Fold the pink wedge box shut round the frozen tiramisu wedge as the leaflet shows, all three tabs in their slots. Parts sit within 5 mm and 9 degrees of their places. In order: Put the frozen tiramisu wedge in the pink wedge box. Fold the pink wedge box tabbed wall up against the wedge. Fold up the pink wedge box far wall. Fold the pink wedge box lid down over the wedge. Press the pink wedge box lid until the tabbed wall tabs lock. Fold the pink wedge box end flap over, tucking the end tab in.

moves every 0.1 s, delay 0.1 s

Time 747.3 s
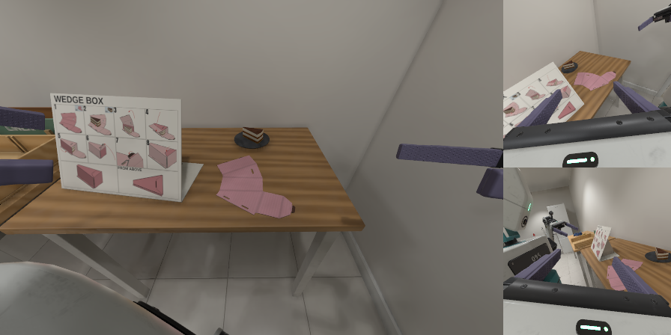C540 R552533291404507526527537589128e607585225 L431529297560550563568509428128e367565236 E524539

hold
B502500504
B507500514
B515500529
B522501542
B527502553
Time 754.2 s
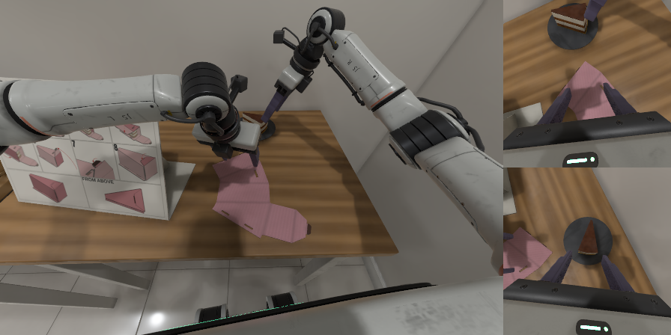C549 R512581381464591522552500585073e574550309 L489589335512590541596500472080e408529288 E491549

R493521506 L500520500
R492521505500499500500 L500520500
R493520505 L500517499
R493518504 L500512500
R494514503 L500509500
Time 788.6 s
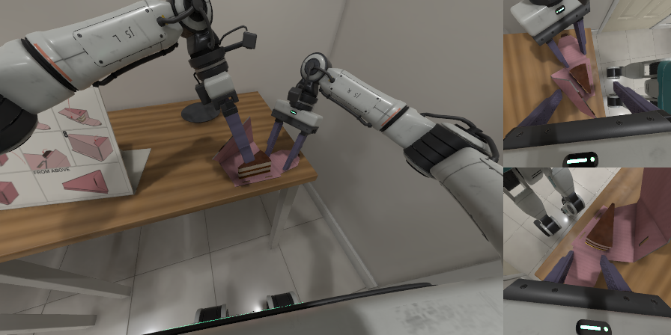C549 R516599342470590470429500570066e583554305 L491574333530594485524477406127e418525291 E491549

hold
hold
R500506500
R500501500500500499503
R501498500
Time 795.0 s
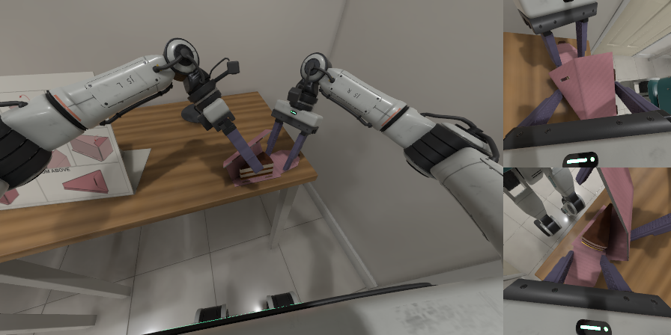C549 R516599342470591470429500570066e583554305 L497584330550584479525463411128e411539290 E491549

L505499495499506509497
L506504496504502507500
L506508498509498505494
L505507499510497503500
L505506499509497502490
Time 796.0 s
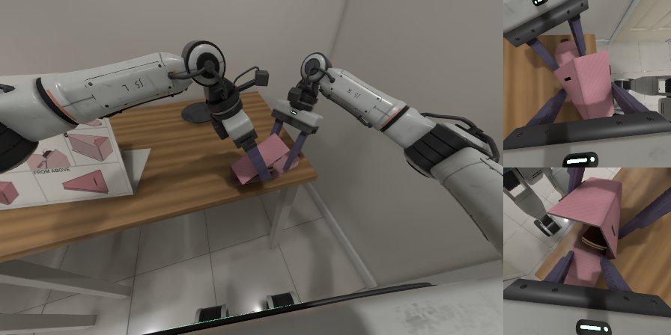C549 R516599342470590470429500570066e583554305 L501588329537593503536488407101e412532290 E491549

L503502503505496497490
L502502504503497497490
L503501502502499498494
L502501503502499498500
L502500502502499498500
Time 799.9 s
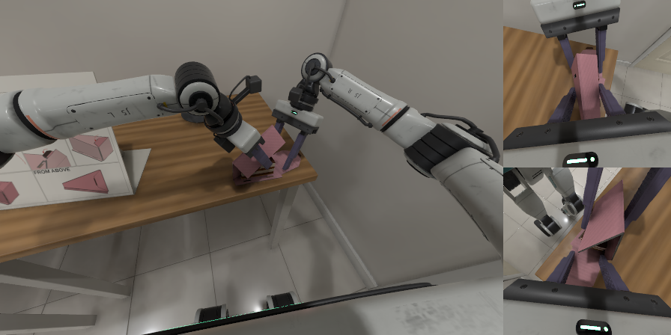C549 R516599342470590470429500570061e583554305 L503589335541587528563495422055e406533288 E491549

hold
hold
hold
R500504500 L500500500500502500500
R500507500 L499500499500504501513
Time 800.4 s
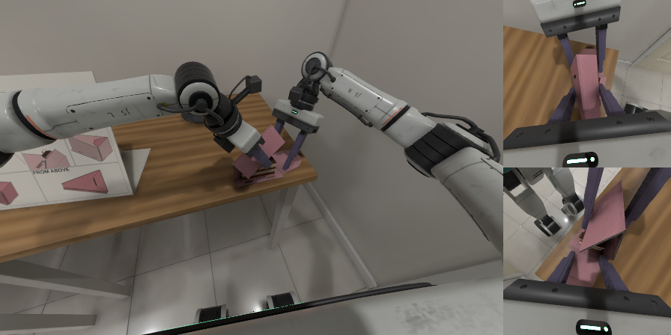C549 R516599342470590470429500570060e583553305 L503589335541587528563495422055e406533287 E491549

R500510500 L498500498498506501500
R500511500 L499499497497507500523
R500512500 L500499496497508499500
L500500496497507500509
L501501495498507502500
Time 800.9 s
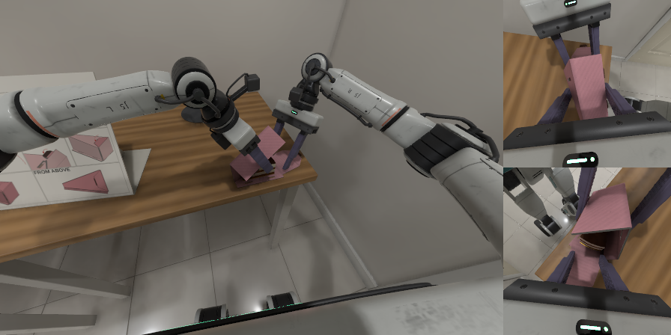C549 R516599342470590469429500570060e583554305 L503588333544588520553492416088e406534287 E491549

L501501495499507503507
L500502494500508505500
L499502495501507508506
L500503495502506509500
L499503497503505509506
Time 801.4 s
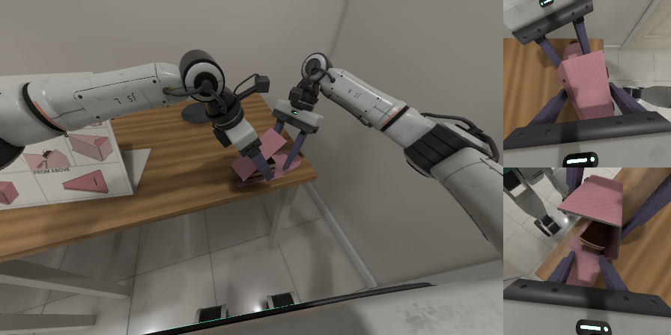C549 R516599342470590469429500570060e583554305 L503589330537592515542498409102e409532289 E491549

L498503497502505508500
L498502497501504507506
L499500497498503505500
L499498496495504503503
L499497496494504502500
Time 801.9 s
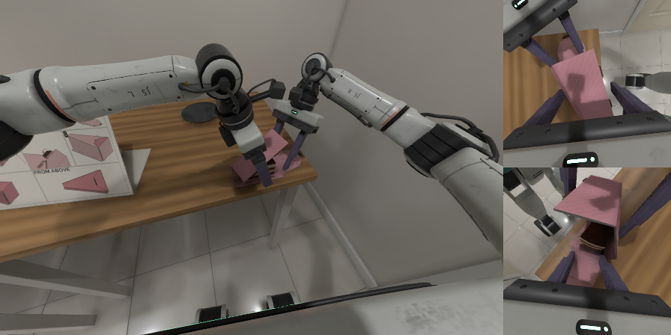C549 R516599342470590469429500570060e583554306 L502589328526596513535503406117e415528290 E491549

L498496497495503502500
L499496497497502501500
L499495498
L499495500
L499494500
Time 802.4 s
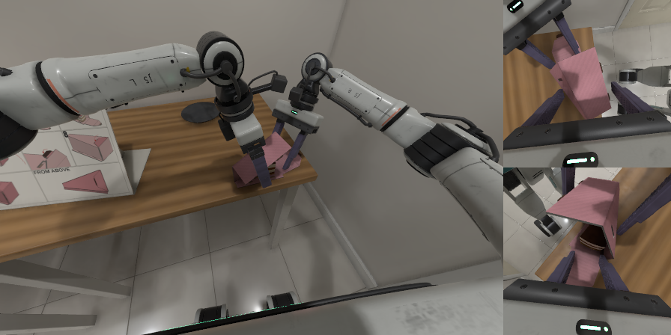C549 R516599342470590469429500570060e583554306 L501586326524597506531498405117e417527291 E491549

L500496498
L501498497
L501499496
L501499496
L501500497
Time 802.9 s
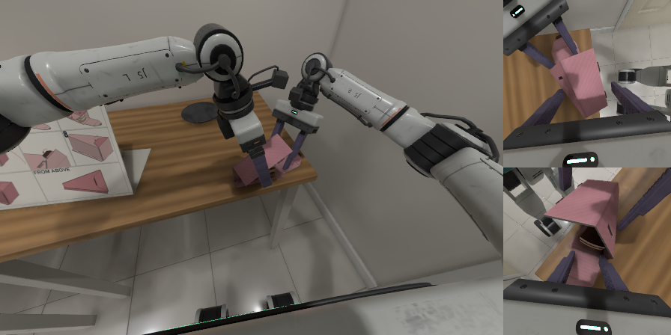C549 R516599342470590469429500570060e583554306 L501584324524597507531499405117e416526290 E491549

hold
L501502500
hold
L500503500
hold
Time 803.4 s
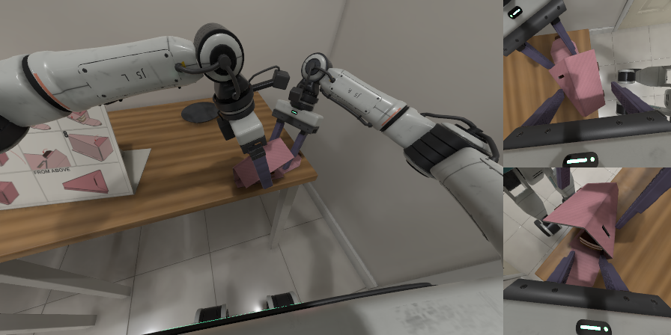C549 R516599342470590469428500570060e583554306 L501584323524597507531499405117e416525290 E491549

L500502501
hold
L500502501498500500495
L499500502495501498500
L499498503491502497488
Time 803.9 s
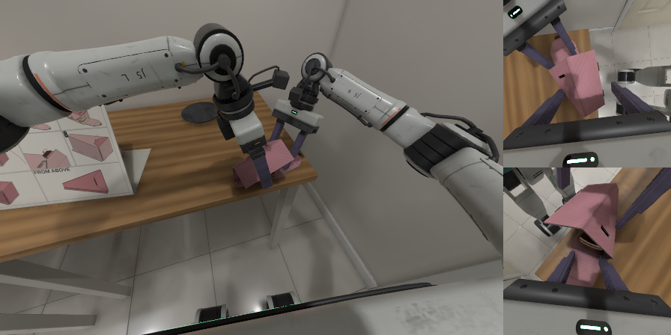C549 R516599342470590469428500570060e583554306 L501584324525597506531498405117e416526290 E491549

L498498505490502496500
L499498505491502496482
L499499504493501497500
L499501504495500498493
L499502505497500499500
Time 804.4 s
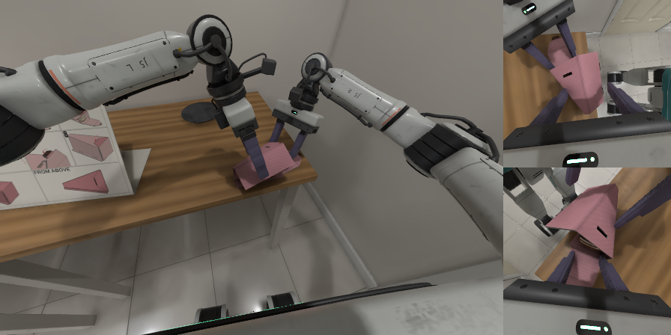C549 R516599342470590469428500570060e583554306 L500582326531595491528482406091e417529291 E491549

L499502505498500499493
L499503505
L499503505499500500493
L499503506
L500503505500500500495
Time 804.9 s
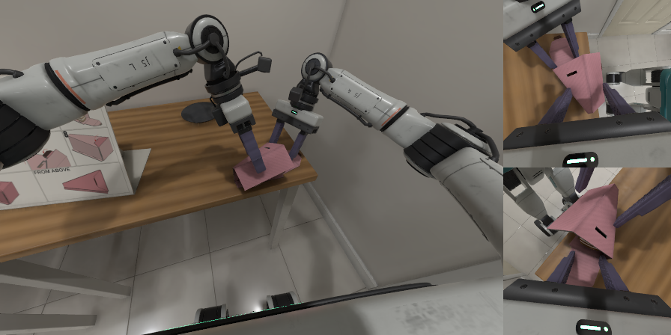C549 R516599342470590469428500570060e583554306 L499582327532594489528479406077e418530291 E491549

L500504505
L500504504502499501497
L500505504504498502500
L500505504507498503496
L500506503508498503500
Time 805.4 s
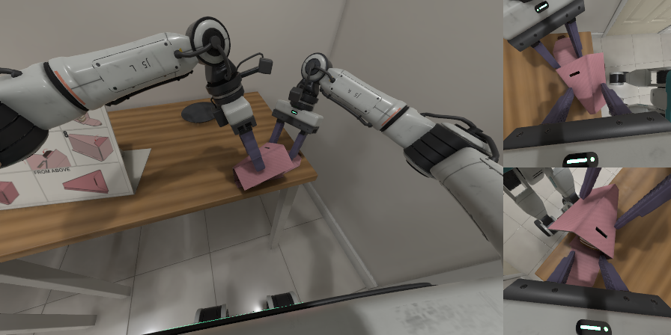C549 R516599342470590469428500570060e583554306 L499583329531595494530485406065e418529291 E491549

L501506503509497503497
L500506503509497504500
L500505503508497504497
L500505504508497503500
L500505503507498503500
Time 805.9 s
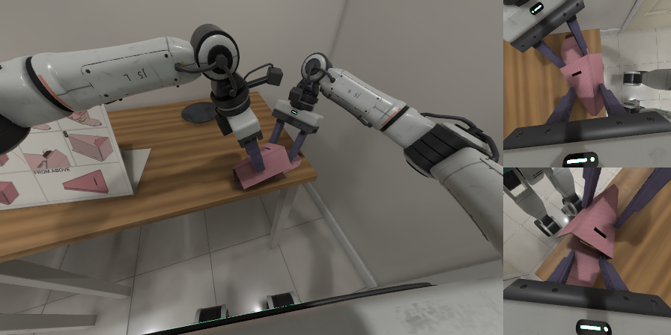C549 R516599342470590469428500570060e583554306 L500585330524596512535503406059e415526290 E491549

L500504503505499502500
L501503502503499501500
L500503502
hold
hold
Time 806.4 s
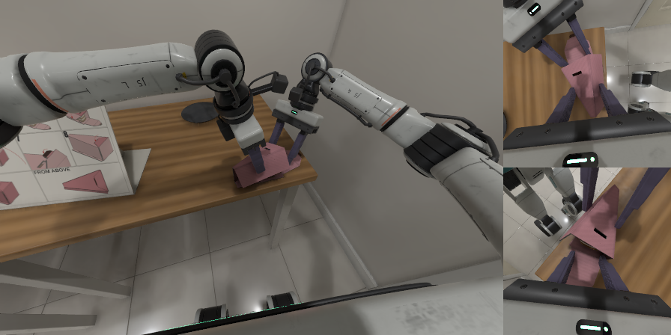C549 R516599342470590469428500570060e583554306 L499585330521596520537511408059e415524290 E491549

L501503501501500502500
L502503500503500504496
L502503500505500506500
L502503499507500506492
L502502499508500506500e510488500
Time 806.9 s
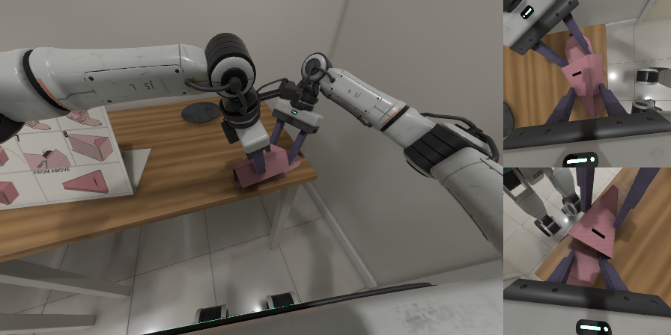C549 R516599342470590469428500570060e583554306 L500586330515595527536520409054e418522290 E491549

L502503497508499506496
L501502497509499506500
L501503497509500507494
L501503498510499507500
L501503498510499507500
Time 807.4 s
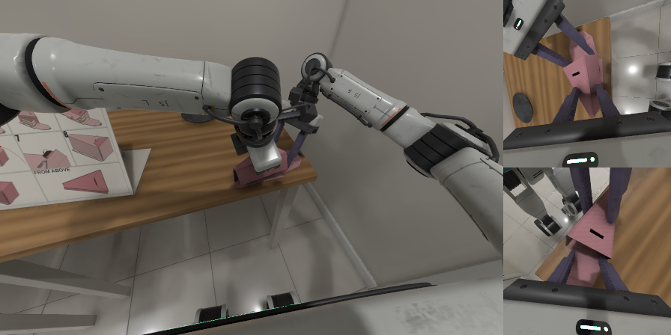C549 R516599342470590469428500570059e583554306 L500586329503590544534541415043e424516290 E491549

L501503499510499506500
L501502500509500506500
L500502500506500506500
L500502501504500505500
L500503502503500503500
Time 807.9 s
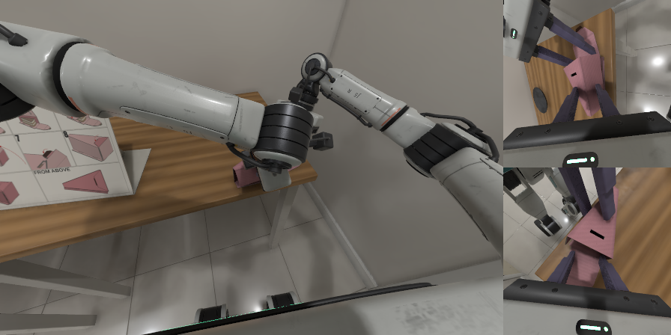C549 R516599342470590469428500570060e583554306 L500587328492580559529558424043e433512290 E491549

L500502502502500502500
hold
hold
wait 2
L500502501
hold
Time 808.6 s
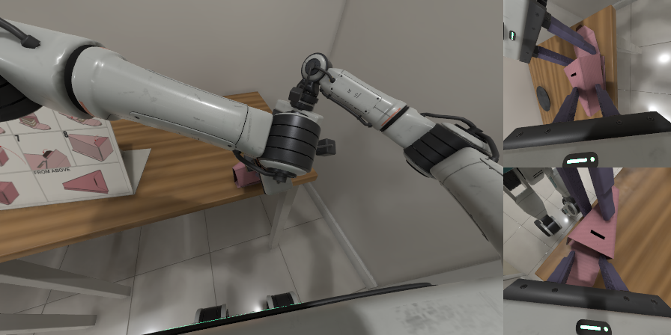C549 R516599342470590469428500570060e583554306 L500587328490579561527561426043e435512290 E491549

hold
hold
L500503501500500505500
L499504501500500510500
L500504501501501508500
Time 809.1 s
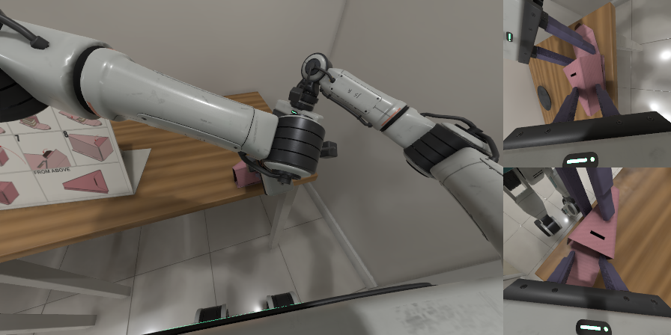C549 R516599342470590469428500570060e583554306 L500587328486578561524563426043e437512290 E491549

L500504501
L500504502501500500500
L500505502
L500504501500500500500
hold
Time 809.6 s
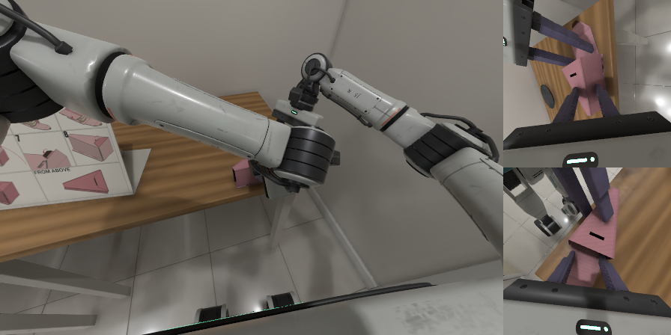C549 R516600342470590469428500570060e583554306 L500588328483575563521566428043e441512290 E491549

hold
L499504502
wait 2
L499504503502500501500
L499504503505500502500
L499504503506500502500
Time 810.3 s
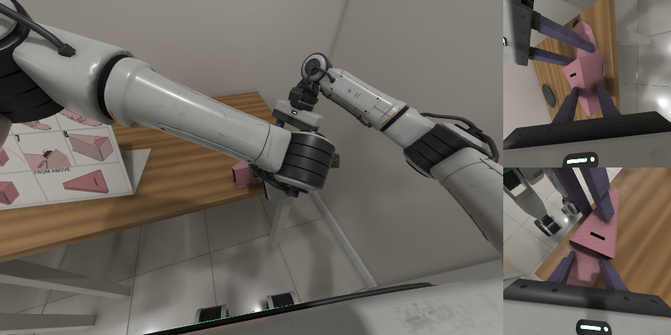C549 R516599342470590469428500570060e583554306 L500588329482573566520568430044e442512290 E491549

L499504503505500502500
L500504502
L500505502
L501505502497500499500
L501506501496500499500
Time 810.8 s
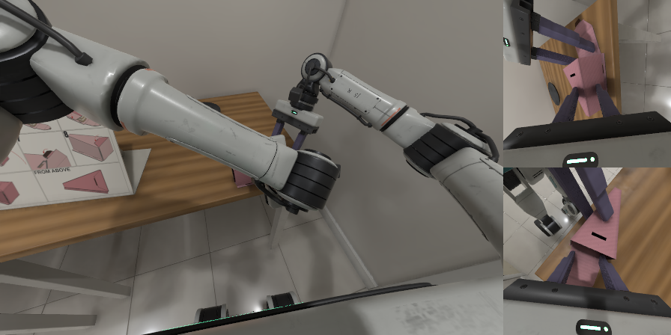C549 R516600342470590469428500570060e583554306 L500589329480568570519573434043e445512290 E491549

L502507500495501499500
L502508500495501499500
hold
L502508500
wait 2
L502509500499501501503
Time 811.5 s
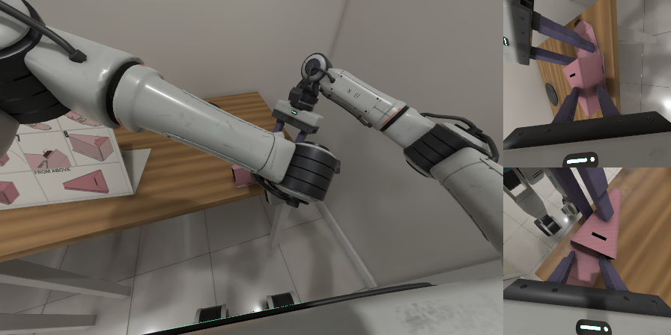C549 R516600342470590469428500570060e583554306 L500589329481571568520571432044e444512290 E491549

L502509500502501501500
L502509500501501501500e502510503
Le497516505
L502508500497501500504e493520506
L502507500499501500500e495517505
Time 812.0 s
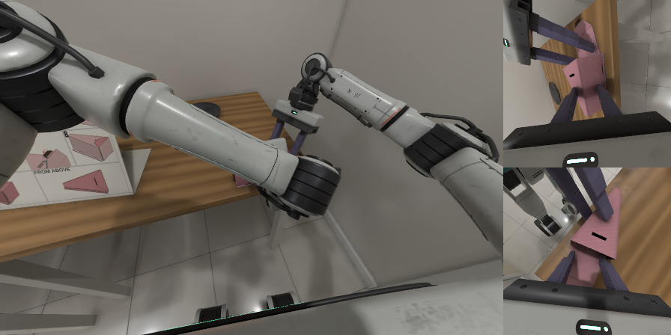C549 R516599342470590469428500570060e583554306 L500589328480567572519574436050e445515291 E491549

L502507501502501501500e503508502
L502507500503501501500
L502507500501501501500
L503506499500501501500
L504506499501501501500
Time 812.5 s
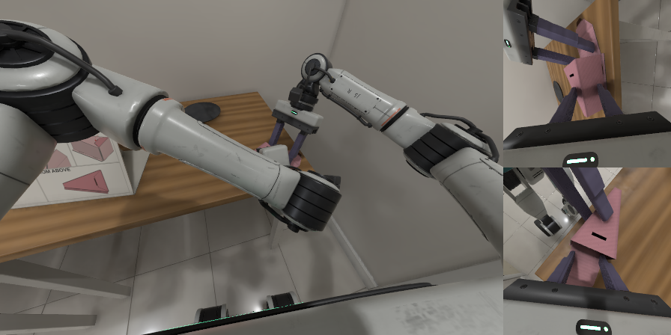C549 R516600342470590469428500570060e583554306 L500590329478561576518579441050e447519292 E491549

L504507499503501501500
L504507499504501502500
L503507500505501502500
L502506501505501502500e506510501
L500505502505501502500e503513502
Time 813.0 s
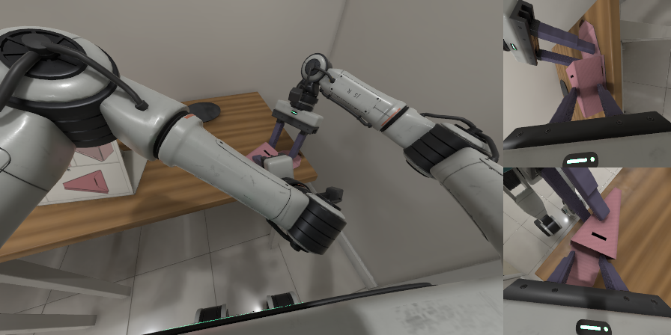C549 R516600342470590469428500570060e583554306 L501590328477551583515586451050e452520291 E491549

L500505502505501502500e502512502
L499505503504501502500e503511501
L499505504503500502500e502510501
Le501510501
L499506505
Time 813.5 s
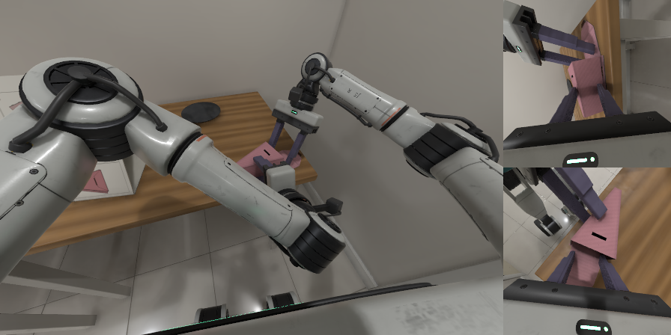C549 R516599342470590470428500570060e583554306 L501590328476543587512590459050e455526292 E491549

L499507504498500500500
L499508504496500499500e497494500
L499508503493501499500e494491500
L500509502492501499500
L501509501492500498500
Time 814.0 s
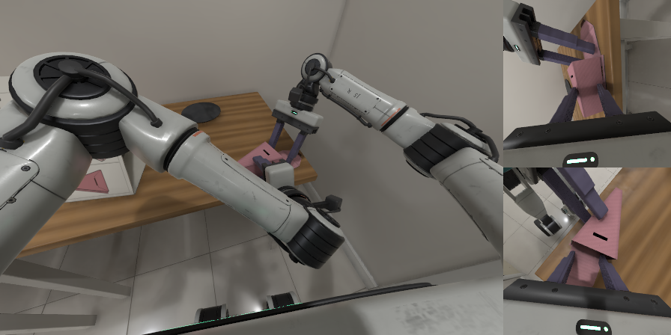C549 R516600342470590470428500570060e583554306 L501590328476546585513589455050e454525292 E491549

L501509501492500498500
L501510501493501499500
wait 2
L501510500
L501511498
L502511497
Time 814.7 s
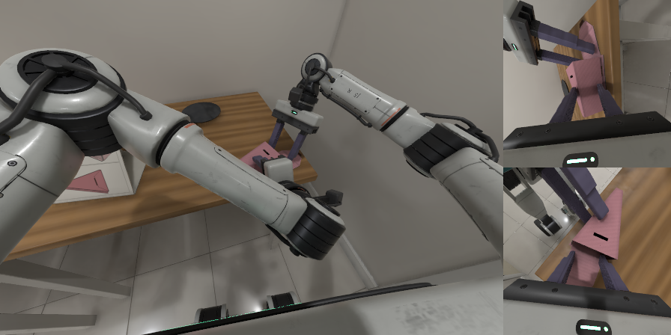C549 R516599342470590470428500570060e583554306 L501590328477551583515586452050e452524292 E491549

L503511496
L503510495
L504510494
L505510493
L506511493
